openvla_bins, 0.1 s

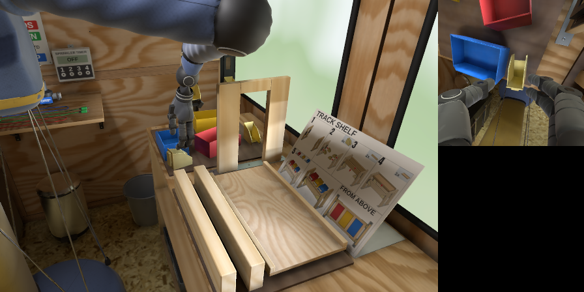R -160 -33 1158, -21 75 62, 49 63 -60, 64, tips 0 -44 176, 15 43 178, -15 43 178. Base. Camera 661, 0 -88 -48

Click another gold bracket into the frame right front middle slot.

128 128 128 128 128 128 107 128 128 128 128 128 128 128 128 128 128 128 128
